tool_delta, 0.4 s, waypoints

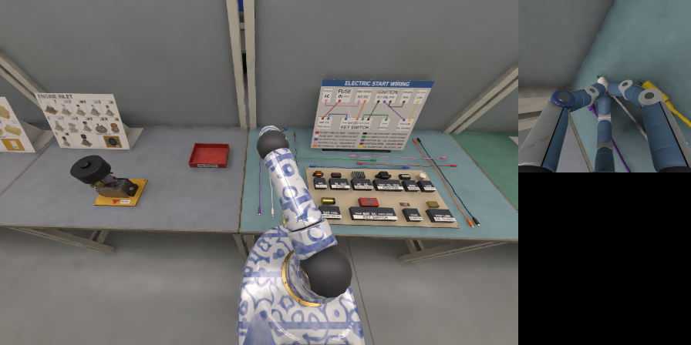R 65 744 802, -2 62 79, 1 79 -62, 7, tips 0 -8 147, 11 7 146, -11 7 146. Base. Head 0 55. Camera 769, 0 82 57, 100 0 0

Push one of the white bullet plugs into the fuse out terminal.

R499506508500501501501t500500500i501501500m499501500 B500500500
